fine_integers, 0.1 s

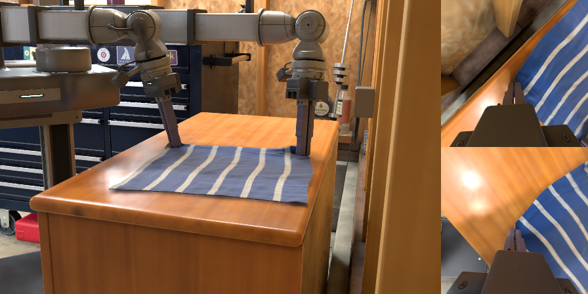R 381 323 754, 10 22 -97, 99 7 12, 2. L 553 528 752, 14 -13 -98, 10 -98 15, 2. Camera 1293 -59 989, -85 46 -24, 47 88 1
38142,32313,75399,-20555,-22443,-3574,216,55288,52784,75153,29879,1658,2071,237

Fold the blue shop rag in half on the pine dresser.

38422,32098,76086,-21008,-22469,-5491,0,55808,52793,75826,28307,1818,1452,477
